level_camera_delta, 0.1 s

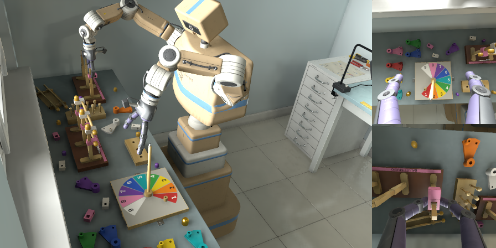R -423 884 1618, 0 100 -3, 42 -3 -91, 17, tips 0 -17 144, 0 16 145. L -118 738 926, -34 93 -16, -43 0 90, 126, tips 0 75 146, 0 -74 147. Base. Camera 1051, 5 58 81, 100 -9 0

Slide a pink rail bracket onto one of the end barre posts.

R499525500500500500485t500531483i500456471 L500500500 B500500500
